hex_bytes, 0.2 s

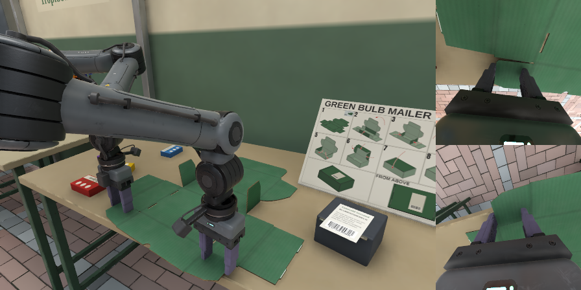R -10 432 435, -4 100 3, -79 -4 62, 53. L -291 435 653, 4 100 -3, 79 -5 -61, 52. Base. Camera 458, -1 37 93, 100 3 0

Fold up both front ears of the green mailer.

7F685374080080080076B80C84373580080080077F800800800
